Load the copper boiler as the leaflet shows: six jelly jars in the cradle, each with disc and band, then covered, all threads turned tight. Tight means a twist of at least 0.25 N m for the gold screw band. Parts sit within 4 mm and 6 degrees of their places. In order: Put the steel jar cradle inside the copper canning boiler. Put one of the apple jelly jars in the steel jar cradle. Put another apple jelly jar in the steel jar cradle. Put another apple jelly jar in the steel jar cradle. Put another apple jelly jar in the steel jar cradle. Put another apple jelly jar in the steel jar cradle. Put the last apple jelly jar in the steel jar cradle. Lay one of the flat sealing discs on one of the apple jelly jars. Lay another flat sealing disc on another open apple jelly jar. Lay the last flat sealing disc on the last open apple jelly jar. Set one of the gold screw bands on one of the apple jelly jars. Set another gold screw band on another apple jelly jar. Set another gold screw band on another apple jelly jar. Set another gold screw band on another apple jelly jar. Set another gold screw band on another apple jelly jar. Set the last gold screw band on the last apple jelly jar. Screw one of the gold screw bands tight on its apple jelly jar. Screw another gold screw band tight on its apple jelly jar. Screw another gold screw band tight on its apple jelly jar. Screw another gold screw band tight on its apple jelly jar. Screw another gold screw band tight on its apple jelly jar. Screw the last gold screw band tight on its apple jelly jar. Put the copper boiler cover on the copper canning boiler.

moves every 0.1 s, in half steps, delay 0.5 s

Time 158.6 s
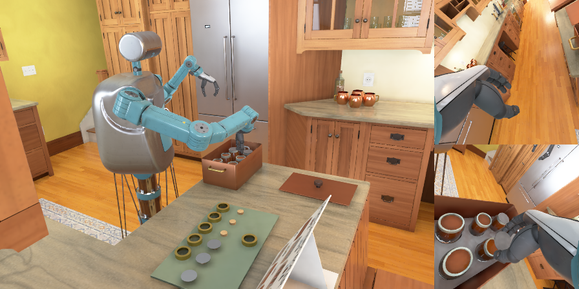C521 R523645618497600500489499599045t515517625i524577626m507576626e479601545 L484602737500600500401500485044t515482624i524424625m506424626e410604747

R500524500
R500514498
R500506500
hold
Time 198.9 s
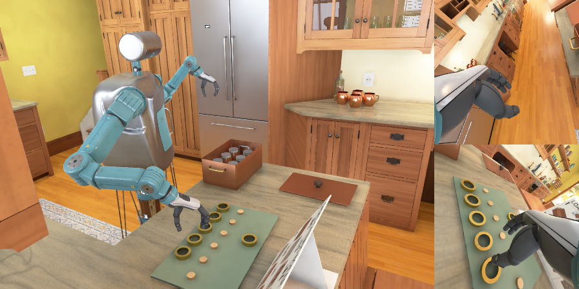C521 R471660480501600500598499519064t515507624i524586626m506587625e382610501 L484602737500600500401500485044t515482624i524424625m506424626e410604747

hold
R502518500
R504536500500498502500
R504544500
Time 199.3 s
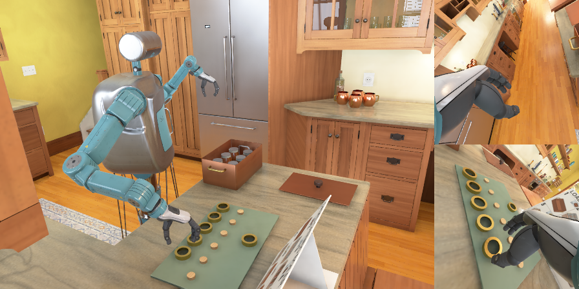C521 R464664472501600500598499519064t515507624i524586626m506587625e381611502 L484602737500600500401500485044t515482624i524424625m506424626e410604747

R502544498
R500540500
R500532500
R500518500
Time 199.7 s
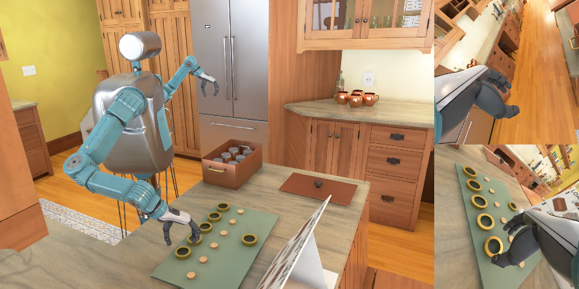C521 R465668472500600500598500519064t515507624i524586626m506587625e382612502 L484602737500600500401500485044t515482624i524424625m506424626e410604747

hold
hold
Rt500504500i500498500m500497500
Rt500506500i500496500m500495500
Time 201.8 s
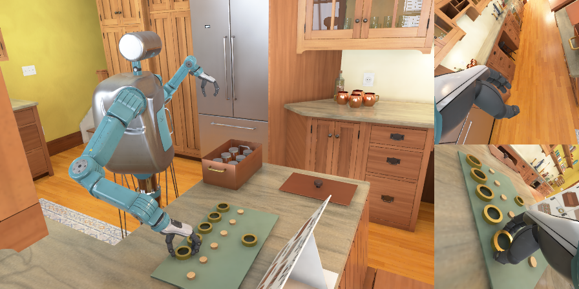C521 R465677472499600500598501520048t515515624i524578625m506578625e384615503 L484602737500600500401500485044t515482624i524424625m506424626e410604747

R521418532500490500500
R537420555500482500500
R549434573500476500500e518474474
R556448583500474500500e531476473
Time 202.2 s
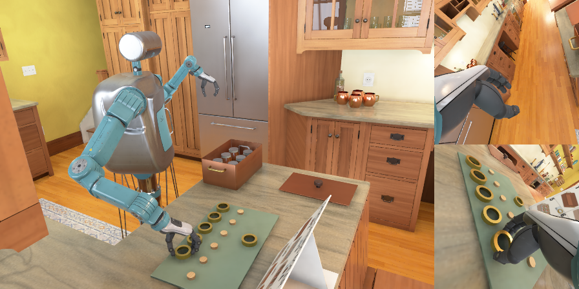C521 R465673472499600500598501520048t515515625i524578625m506578625e383614503 L484602737500600500401500485044t515482624i524424625m506424626e410604747

R558452587502472500500e543478471
R558452587502472500500e551476469
R558452589502472500500
R558454591502472498500
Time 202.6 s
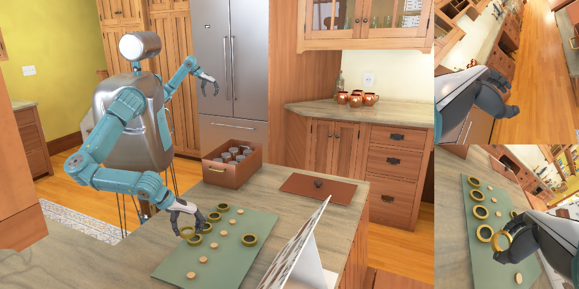C521 R471659480500600499596501529048t515515625i524578625m506578625e383610500 L484602737500600500401500485044t515482624i524424625m506424626e410604747

R556458593502470498500t502514498i500494500
R548466587502472500500
R541474575500476500500
R533480569502480498500
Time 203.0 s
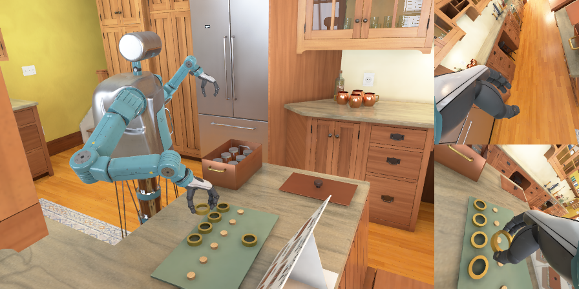C521 R483649498499600499588501547048t515515625i524578625m506578625e391605494 L484602737500600500401500485044t515482624i524424625m506424626e410604747

R527484563502482498500
R523488554502484498500
R521490548502486498500e536540513
R521494550502486498500e540572525
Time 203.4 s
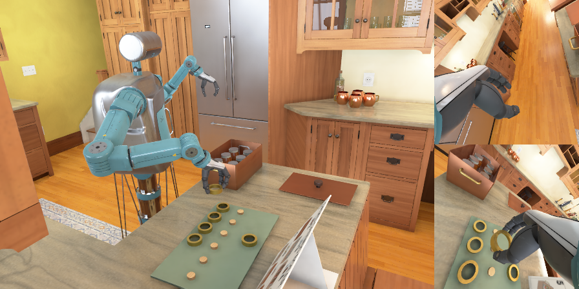C521 R494641517499600499577501564048t515515624i524578626m506578625e406596487 L484602737500600500401500485044t515482624i524424625m506424626e410604747

R521494554502484500500e541568527
R523494576502478500500
R526496601500472500500
R526500613500470498500
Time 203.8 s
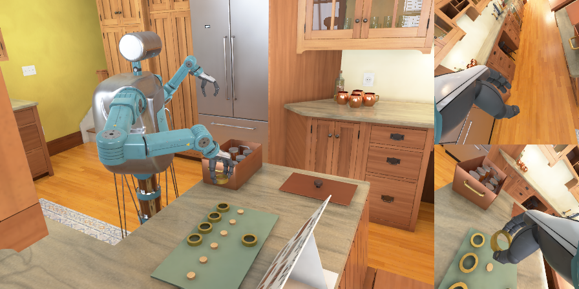C521 R499638529500600499568501573048t515515624i524578626m506578625e417586484 L484602737500600500401500485044t515482624i524424625m506424626e410604747

R524506614500468498500
R518512614500468500500
R514516614500470500500
R510518612502470500500
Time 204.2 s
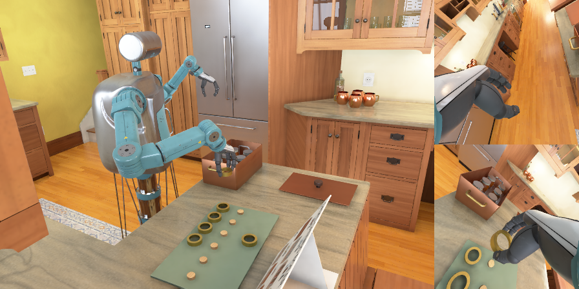C521 R505637546500600500555500583048t515515624i524578626m506578625e432603493 L484602737500600500401500485044t515482624i524424625m506424626e410604747

R510520612502470498500
R510520610502472498500
R508520604500474500500
R506516584500478500500
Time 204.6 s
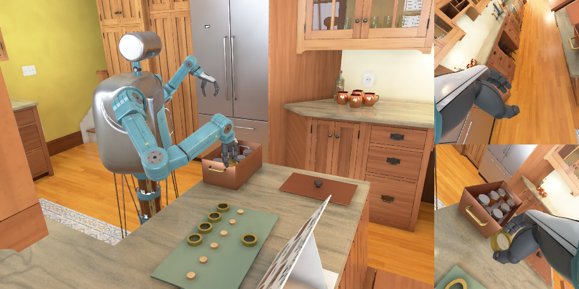C521 R509638567500600500537501593048t515515624i524578626m506578625e445611503 L484602737500600500401500485044t515482624i524424625m506424626e410604747

R505510558500484498500
R503504530502492498500
hold
hold
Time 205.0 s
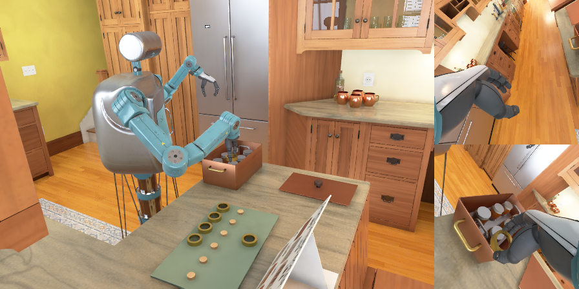C521 R511642591500600500517500599048t515515624i524578626m506578625e458616519 L484602737500600500401500485044t515482624i524424625m506424626e410604747

R500500498500500500500
R500500500
R500508502496500502500
R502522504488500502500
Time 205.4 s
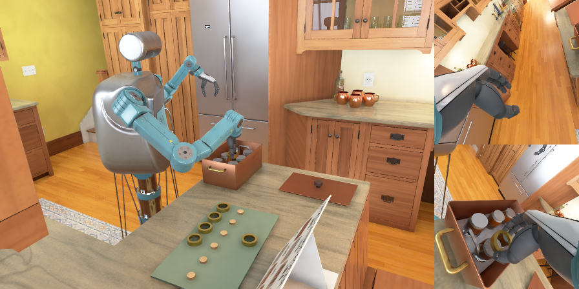C521 R512644601500600500507500600048t515515624i524578626m506578625e465617530 L484602737500600500401500485044t515482624i524424625m506424626e410604747

R502532506482500504500t500513498i499493499
R502532508482500504500
R502528506486500502500
R500522502
R500514498
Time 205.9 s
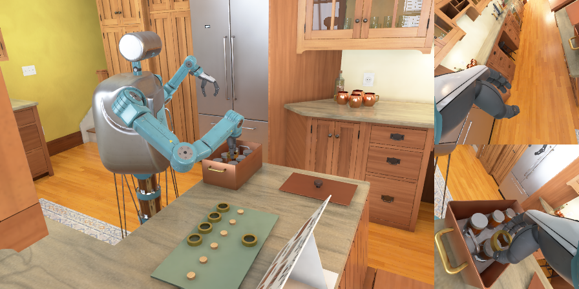C521 R512645601500600499507501600048t515515624i524578626m506578625e465617530 L484602737500600500401500485044t515482624i524424625m506424626e410604747

R500506494
R500504492506500500500
R498504492518500498500
R500506494522500498500
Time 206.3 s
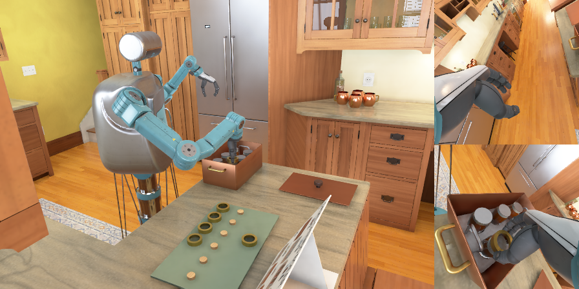C521 R512651602498599488507513599048t515515624i524578626m506578625e467616534 L484602737500600500401500485044t515482624i524424625m506424626e410604747

R502508496516500498500
R502508498508500500500
hold
hold
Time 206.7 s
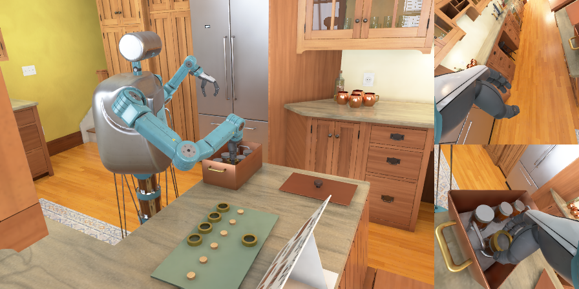C521 R513653601498599488507512599048t515515624i524578626m506578625e466617534 L484602737500600500401500485044t515482624i524424625m506424626e410604747

hold
Rt500507499i499497499m500497499
Rt500499500i500499500m500499500
Ri500501500m500501500
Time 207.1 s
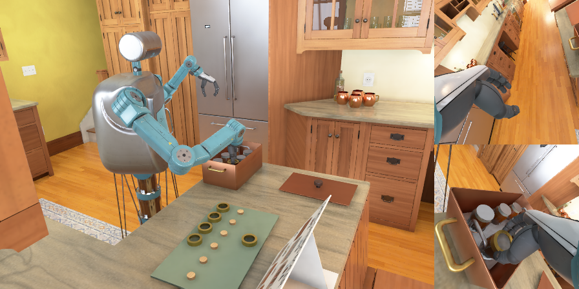C521 R513655601499600500507500600048t515515624i524578626m506578625e462620531 L484602737500600500401500485044t515482624i524424625m506424626e410604747

Rt500499500i500502500m500502500
Rt500498500i500502500m500503500
Rt500497500i500503500m500503500
Rt500496500i500504500m500503500
Rt500498500
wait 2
R500486500
R500464500
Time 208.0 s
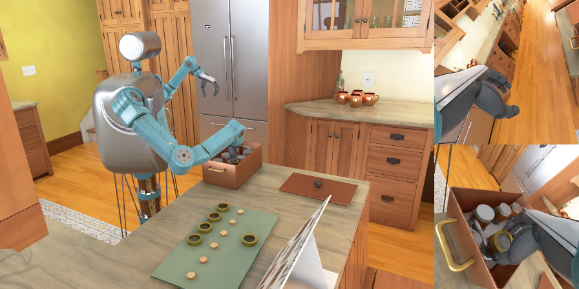C521 R513655601498600500507500600055t515512624i524581625m506582625e462620531 L484602737500600500401500485044t515482624i524424625m506424626e410604747

R496438490t500498500i499502500m500503500
R491420474500498500500
R483428450500494500500
R475458424500492500500i500501500
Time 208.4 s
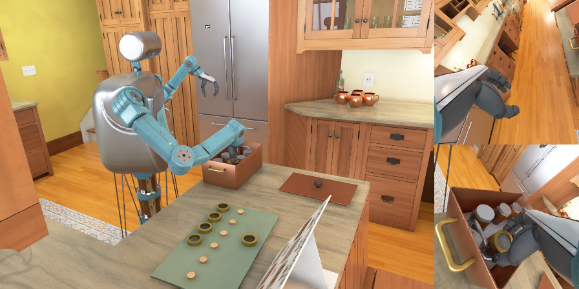C521 R512655601498600500507500600059t515510624i524584625m506583625e462620531 L484602737500600500401500485044t515482624i524424625m506424626e410604747

R468490407500490502500
R466512401500488502500
R466524401500488500500
R466528401500488500500
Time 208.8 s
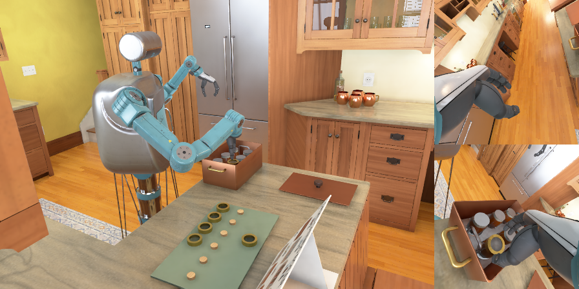C521 R511641597499600500506500600063t515508624i524585625m506586625e464616528 L484602737500600500401500485044t515482624i524424625m506424626e410604747

R466528401500488500500
R466528399500490502500
R466528401498490502500
R466528401498488500500
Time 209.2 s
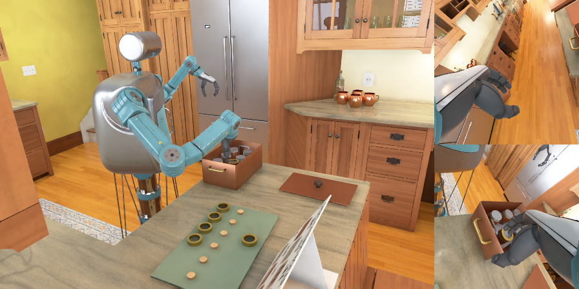C521 R504640578499600500498500600063t515508624i524586625m506586625e457613515 L484602737500600500401500486044t515482624i524424625m506424626e410604747

R466528401500488500500
R468528401500490500500
R468526401498490500500
R466526401498488500500
